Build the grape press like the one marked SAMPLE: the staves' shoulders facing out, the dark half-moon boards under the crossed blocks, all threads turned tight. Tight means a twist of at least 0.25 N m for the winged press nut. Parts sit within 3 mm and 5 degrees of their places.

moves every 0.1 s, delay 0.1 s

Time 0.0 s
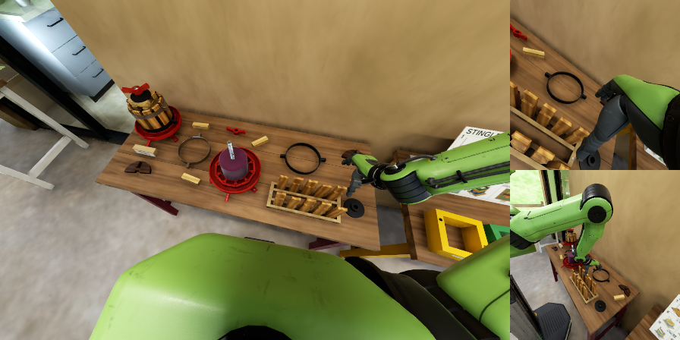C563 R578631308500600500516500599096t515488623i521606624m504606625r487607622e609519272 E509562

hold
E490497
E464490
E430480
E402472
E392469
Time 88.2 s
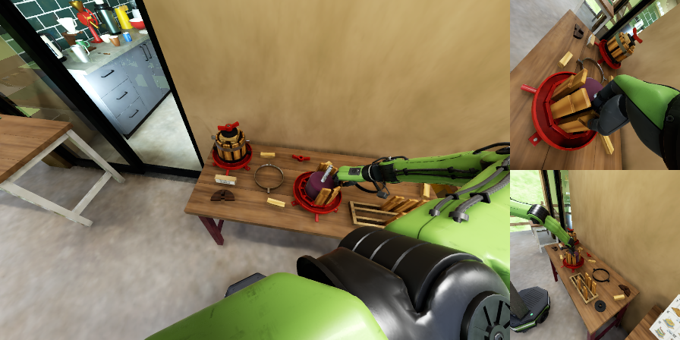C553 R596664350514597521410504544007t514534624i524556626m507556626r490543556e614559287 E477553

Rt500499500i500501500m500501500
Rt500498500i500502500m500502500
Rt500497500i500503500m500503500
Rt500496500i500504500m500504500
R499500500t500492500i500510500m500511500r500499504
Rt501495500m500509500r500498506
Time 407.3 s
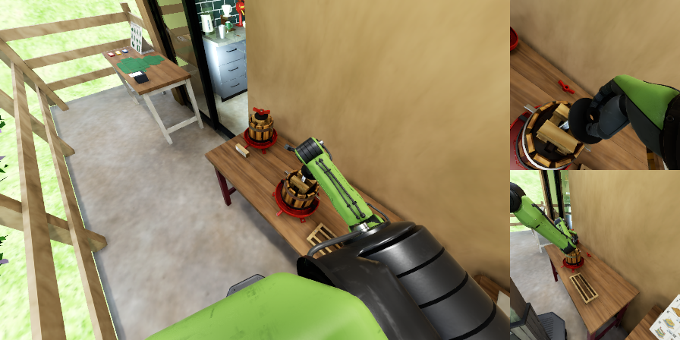C553 R562648358507600496571498570028t514527624i523570625m506570625r490543556e580621280 E477553

hold
hold
hold
hold
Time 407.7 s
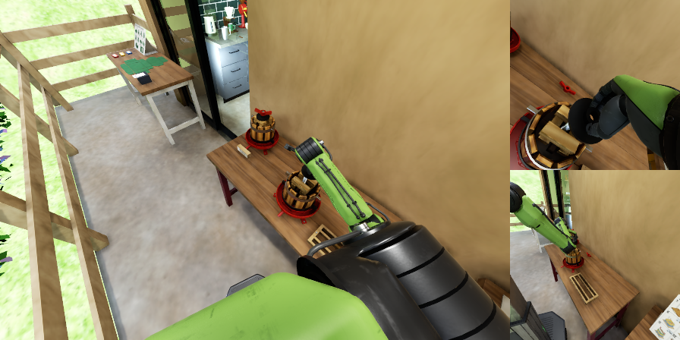C553 R562647359507600497571497570028t514527624i523570625m506570625r490543556e578621283 E477553

hold
hold
R501498497
hold
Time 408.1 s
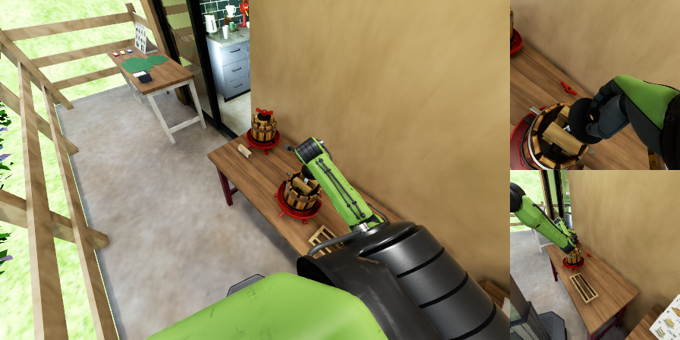C553 R562648358507600497571497570028t514527624i523570625m506570625r490543556e579621281 E477553

hold
R497502502500498500500 B500500500
R495505503500496501500
R495507503500495501500
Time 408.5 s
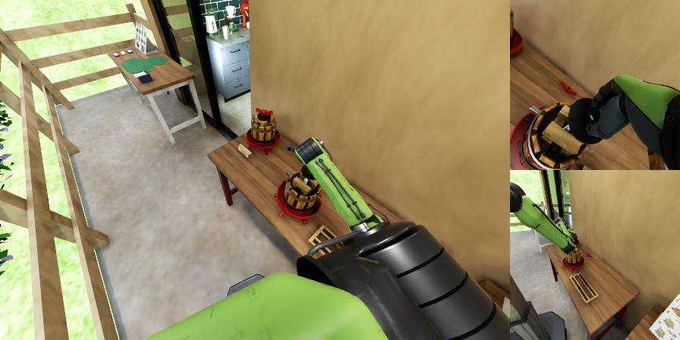C553 R562648358507600497570498571028t514527624i523570625m506570625r490543556e579621281 E477553

R496506502500496501500
R497503501
hold
hold
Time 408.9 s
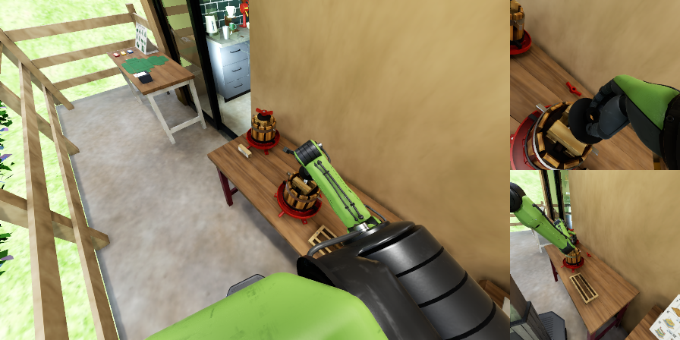C553 R560651360506600497567498574028t514527624i523570625m506570625r490543556e578622280 E477553

hold
hold
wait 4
R499499499
R499503499e500505501
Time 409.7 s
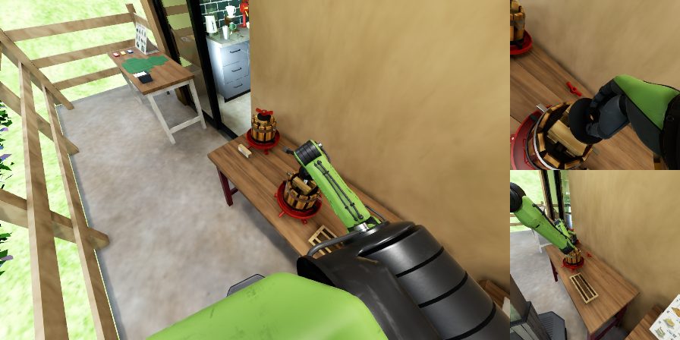C553 R560651360506600497567498574028t514527624i523570625m506570625r490543556e578622280 E477553

R499507499e500509501
R500506500e500508501
hold
hold
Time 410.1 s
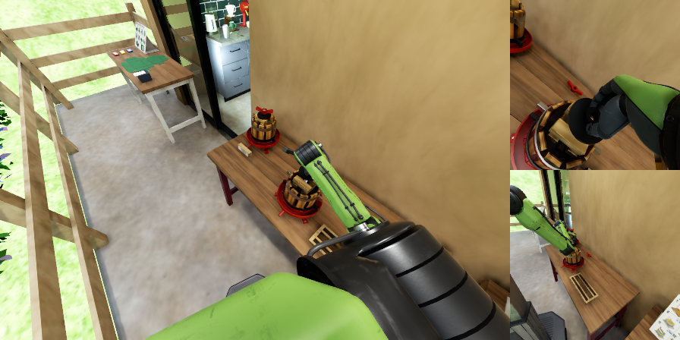C553 R560651360506600497567498574028t514527624i523570625m506570625r490543556e578622280 E477553

hold
hold
R500498499500501500500
R500498499500503501500
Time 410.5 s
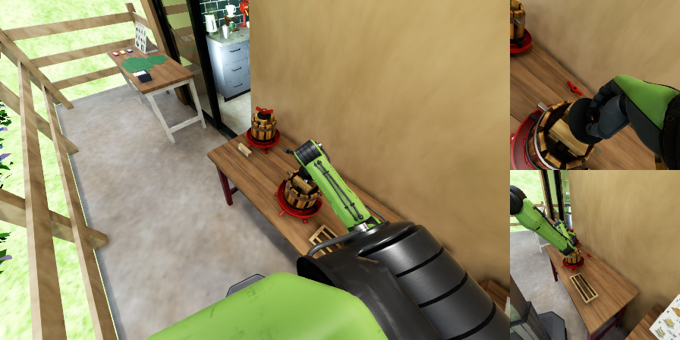C553 R560651360506600497567498574028t514527624i523570625m506570625r490543556e578622280 E477553

R500498499501504501500i498487496m501488496
R500498499501503501500
hold
R500498499
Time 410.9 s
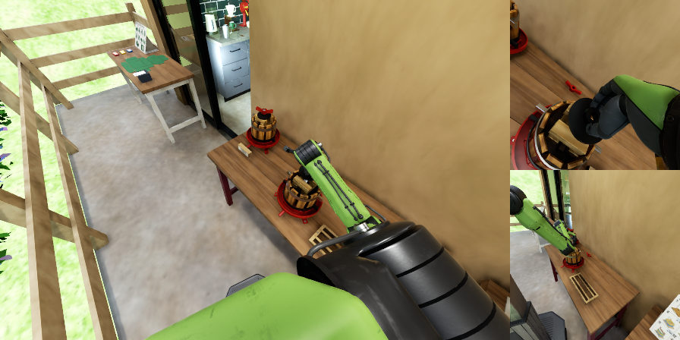C553 R561651359504600498570498571028t514527624i523570625m507570625r490543556e578622280 E477553

hold
hold
R500499500499500499500
R500498500498500499500
hold
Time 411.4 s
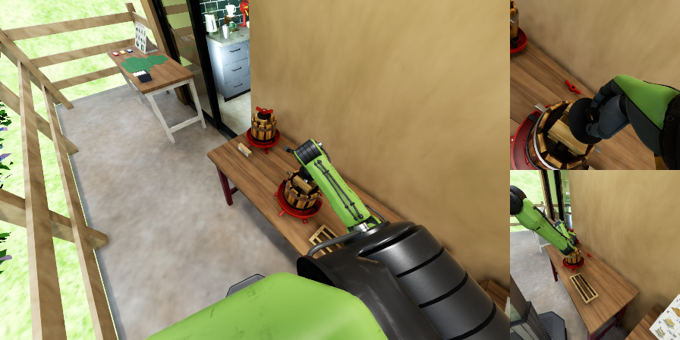C553 R561650359505600496570499571028t513527624i523570625m507570625r490543556e578622281 E477553

hold
hold
R500501500
R500508500e500509500
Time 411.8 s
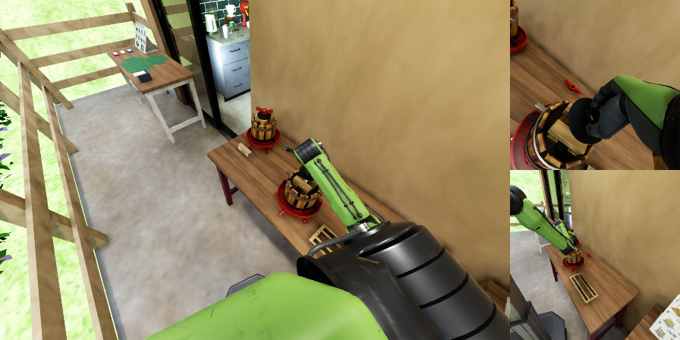C553 R561651360505600496570499571028t513527624i523570625m507570625r490543556e577622281 E477553

R499517500e500518500
R499523499e500524500
R499524500e500524500
R499522500e500523500
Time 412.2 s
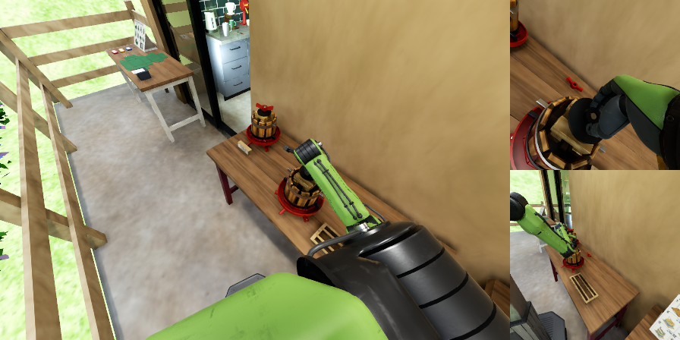C553 R561651359505600496570499571028t513527624i523570625m507570625r490543556e578622281 E477553

R499515500e500520502
R499506499
hold
hold
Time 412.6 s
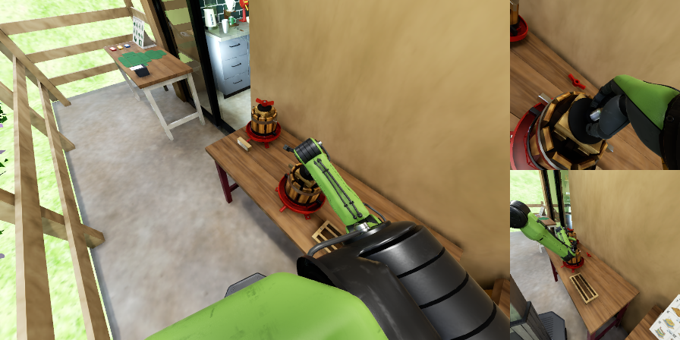C553 R561650359505600496570499571028t513527624i523570625m507570625r490543556e578622281 E477553

hold
hold
R499500500t502519494i499491498m499491497
Rt501507498i500497499m500497499
Rt500499500i500501500m500501500
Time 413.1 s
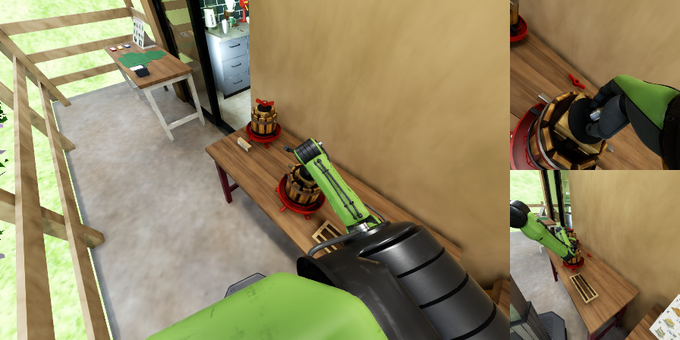C553 R561651359505600496570499571029t514527624i523570625m507570626r490543556e577622281 E477553

Rt500498500i500502500m501502500
Rt500497500i500503500m500503500
Rt500496500i500504500m500504500
Rt501491500i500508500m500507500r500498504
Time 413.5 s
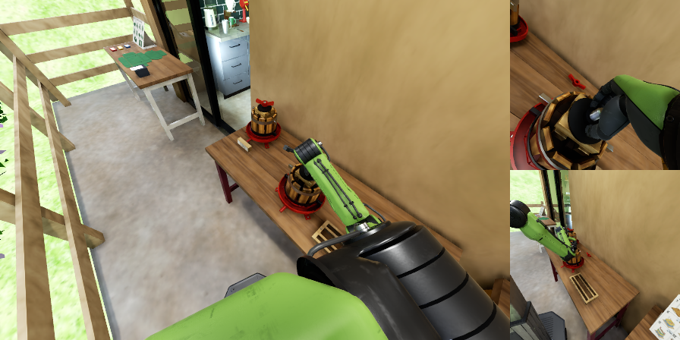C553 R561650360505600496570499571035t514523624i523574625m507574626r490543556e578622281 E477553

R500500500i500505501m500504500r500499505
Ri500502501m499502500r500499505
Rt501498500r500499506
hold
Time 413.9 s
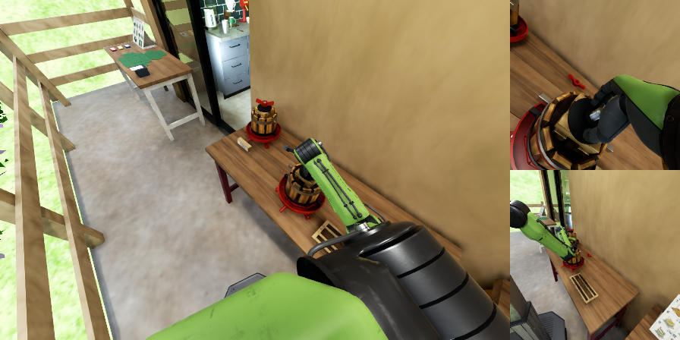C553 R561650360505600496570499571047t514516624i523578626m506578626r490541562e578622281 E477553

Rr500499504
hold
hold
R500491500500500499500
R500481499500500498500
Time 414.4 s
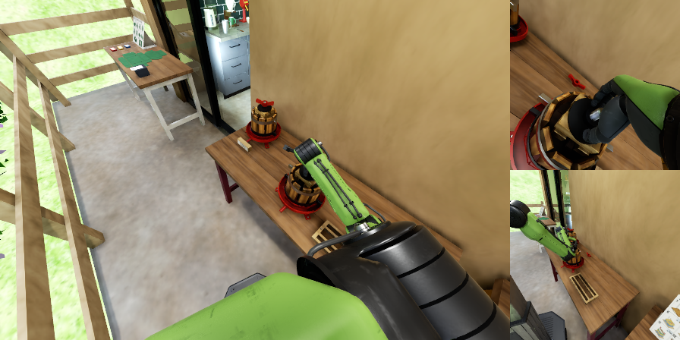C553 R561650360505600496570499571047t515515624i523578626m506578626r490540566e578622282 E477553

R501476499500501498500
R503479497499501497500t500498500i501502500m500502500
R513487493498503495500
R525495488497504493500
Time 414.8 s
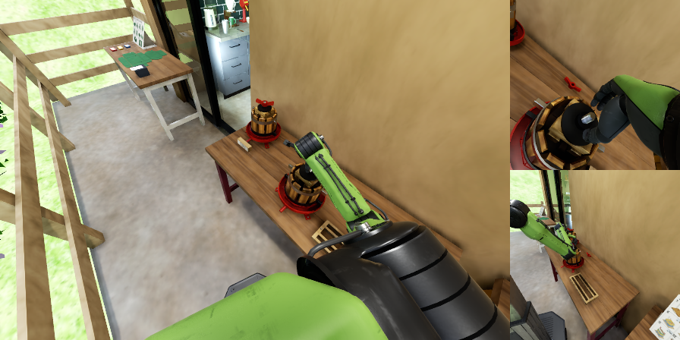C553 R562642359509599495571497570049t515515624i524579626m506579626r490540566e579619285 E477553

R536499486497506490500
R544497486497507488500
R548493489498508487500
R547490490499507486500
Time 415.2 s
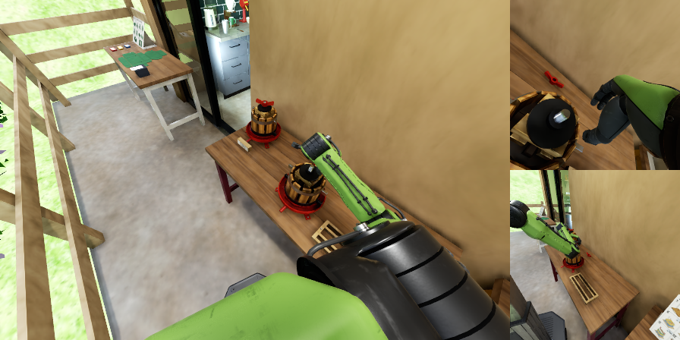C553 R578640353523597490576489564051t515514624i524580626m506580626r490540566e590612282 E477553

R543488492500506487500
R538487493501505488500
R530488495501504490500
R521491496500503493500
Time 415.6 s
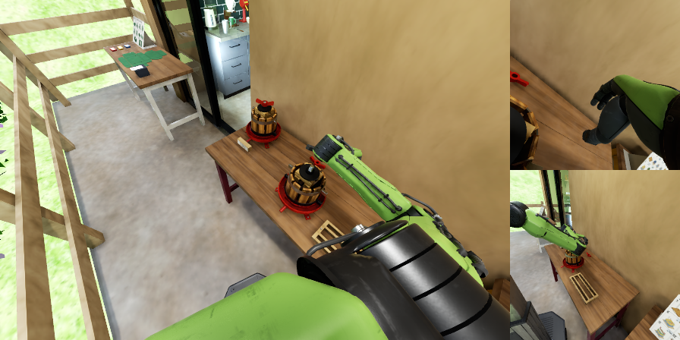C553 R595635350539591488578475557051t515514624i524580626m506580626r490540566e600603280 E477553

R511495498500502496500
hold
hold
hold
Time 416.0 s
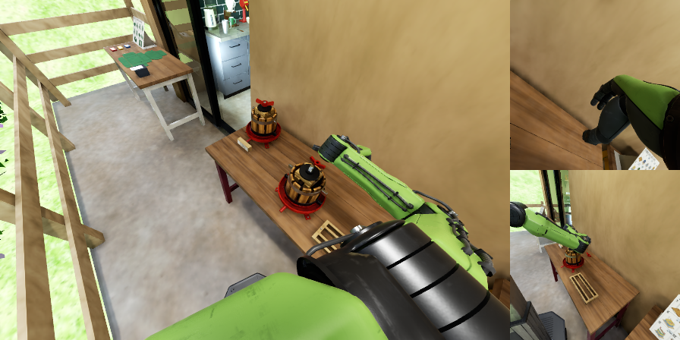C553 R600634349543590487578471556051t515514624i524580626m506580626r490540566e601601280 E477553

B503500500
B510500502
B521500504
B532500506
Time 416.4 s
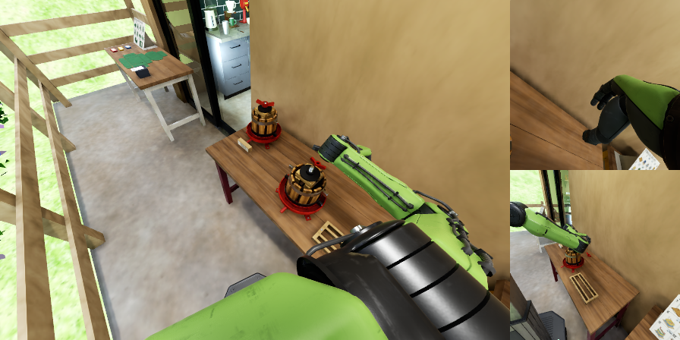C553 R599633350542590487578471556051t515514624i524580626m506580626r490540566e601601281 E477553

B543500508
B552501510
B560501512
B565501512
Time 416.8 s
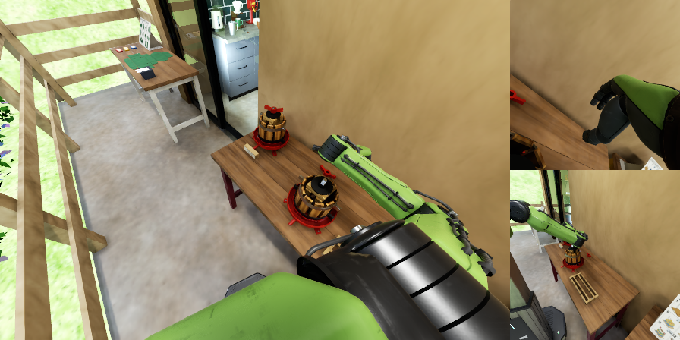C553 R599633349543590487578471556051t515514624i524580626m506580626r490540566e601601280 E477553

B569501511
B571501512
B571501512
B568501512
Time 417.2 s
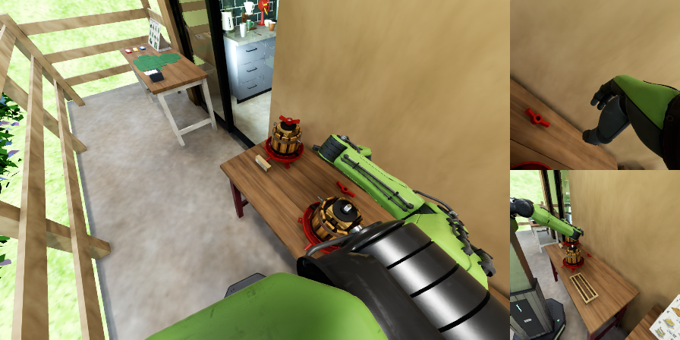C553 R600634349543590487578471556051t515514624i524580626m506580626r490540566e601601280 E477553

B564501511
B558500510
B551500509
B542500508
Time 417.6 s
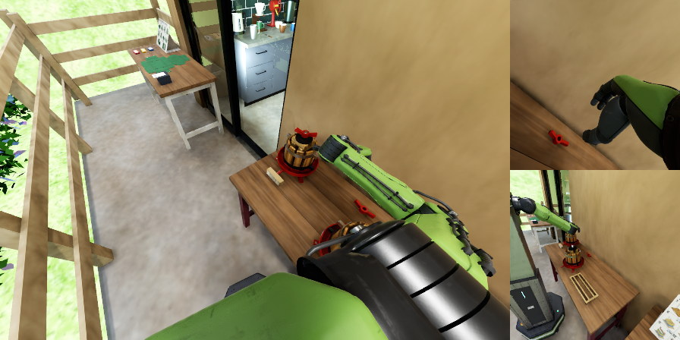C553 R600634349543589487578471556051t515514624i524580626m506580626r490540566e602601279 E477553

B532500507
B521500504
B510500502
hold
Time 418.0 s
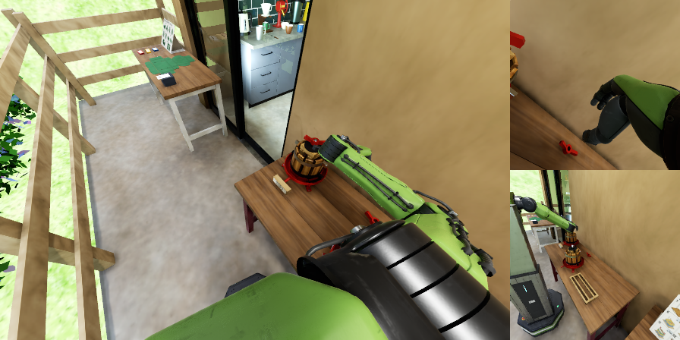C553 R600634349543589487578471556051t515514624i524580626m506580626r490540566e602601279 E477553

hold
hold
hold
hold
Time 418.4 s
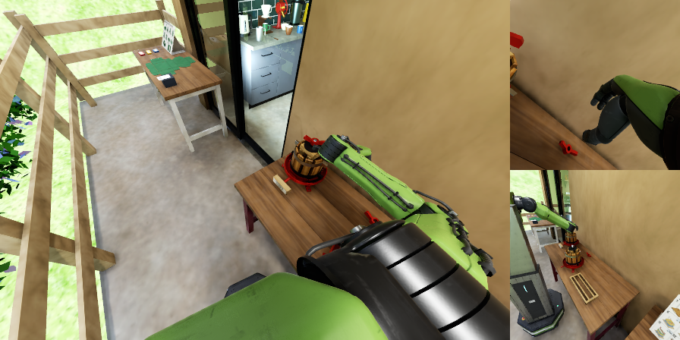C553 R600633349543590487578471556051t515514624i524580626m506580626r490540566e601601280 E477553

R505509502
R512519502499500501500
R519531502499501501500
R523537502499501502500
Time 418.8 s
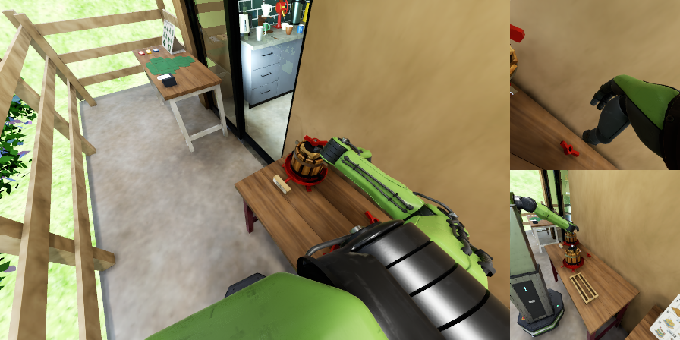C553 R604640350542590486578472556051t515514624i524580626m506580626r490540566e601602279 E477553

R526542500499501502500
R529544497499501502500
R530544493499501502500
R531543489499501502500
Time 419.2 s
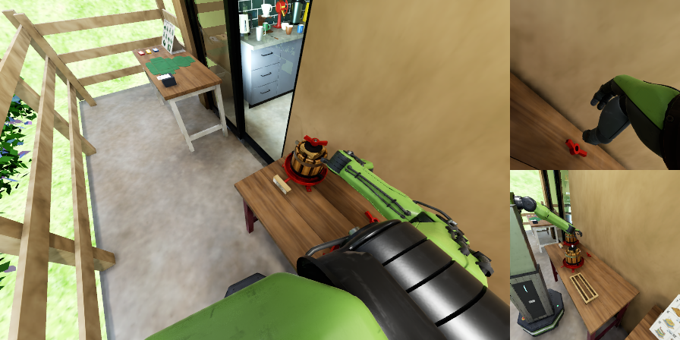C553 R616658349539590483580476555051t515514624i524580626m506580626r490540566e601605274 E477553

R531542485499501502500
R532540482499501502500
R532538479499501501500
R532537476499501502500
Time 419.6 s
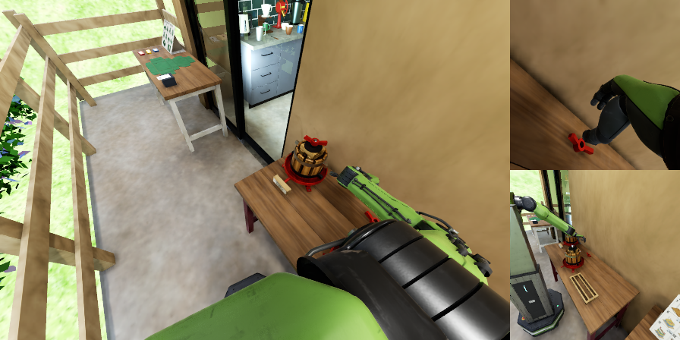C553 R629675342537591481582479554051t515514624i524580626m506580626r490540566e601607270 E477553

R531535473499502502500
R530532471499502501500
R528528471499501501500
R525523473499501501500
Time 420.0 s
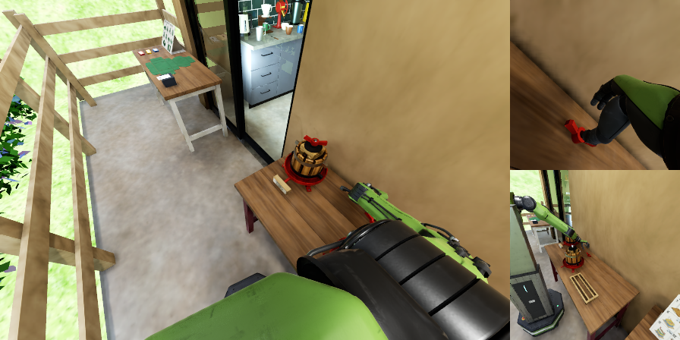C553 R641689330534592478583481552051t515514624i524580626m506580626r490540566e601608265 E477553

R520517478499501501500
R514511484
R507506491
hold
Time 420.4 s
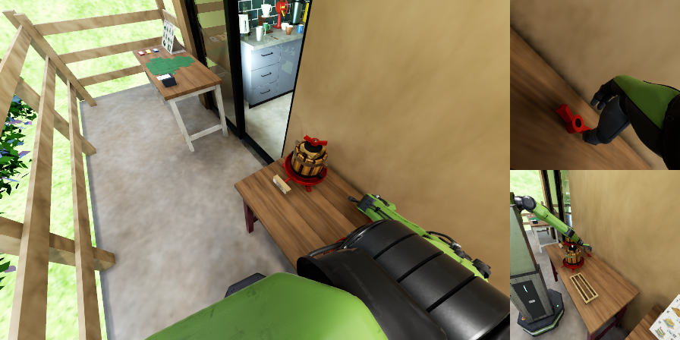C553 R647695323533592477584483552051t515514624i524580626m506580626r490540566e601609263 E477553

hold
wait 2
R501506500500499501500
R501514501499499503500
R501518501499499504500
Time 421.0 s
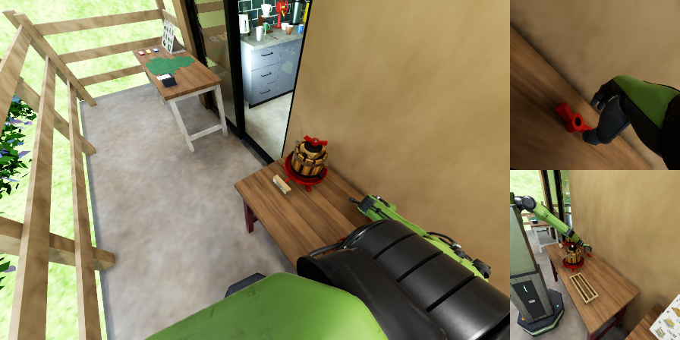C553 R647696323532592477584484552051t515514624i524580626m506580626r490540566e600610264 E477553

R501517501499499504500
R501515500499499503500
R500514500499500503500
R501512500500500503500
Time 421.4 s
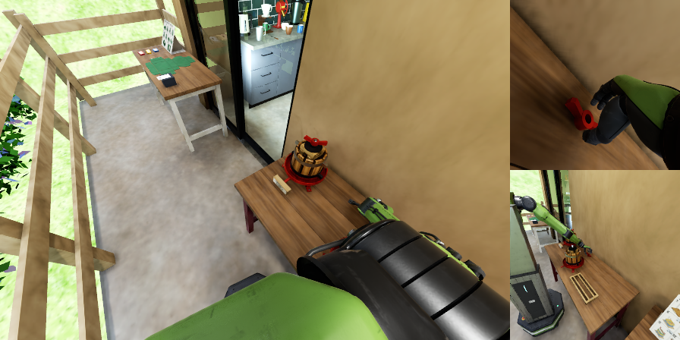C553 R648704323527593476584489553051t515514624i524580626m506580626r490540566e595614268 E477553

R501509500500500502500
R500505500
hold
hold
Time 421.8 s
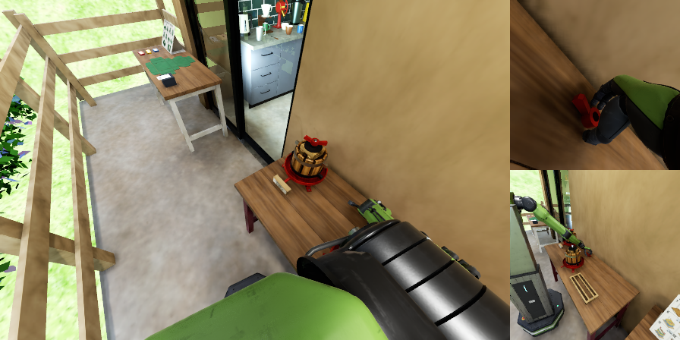C553 R648707323525594476584492553051t515514624i524580626m506580626r490540566e593615270 E477553

Rt500505500i500495499m500495499
Ri500494499
Rt500505500i500494500m500495500
Rt500504500i500495500m500495500
